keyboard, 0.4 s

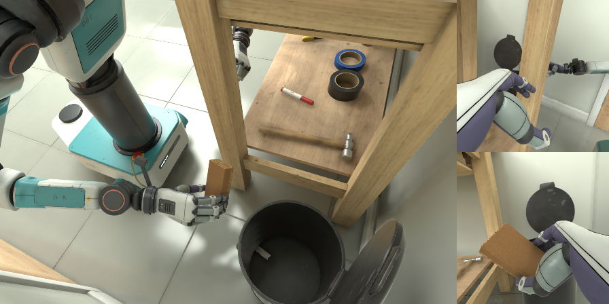R -114 600 262, 71 58 41, 68 -38 -63, 56, tips 15 11 123, 20 82 123, 4 82 123, -13 82 119, -28 77 107. L -101 587 641, -63 55 -55, -45 32 83, 70, tips 15 -5 122, 24 -90 122, 6 -90 123, -9 -31 78, -18 -32 70. Camera 1018, -11 84 53, 99 13 0

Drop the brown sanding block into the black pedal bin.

R> d78 s53 k15 e7 j4 x15 thumb -1 -4 1 index 1 1 0 L> d39 f16 w18 i4 e10 l12
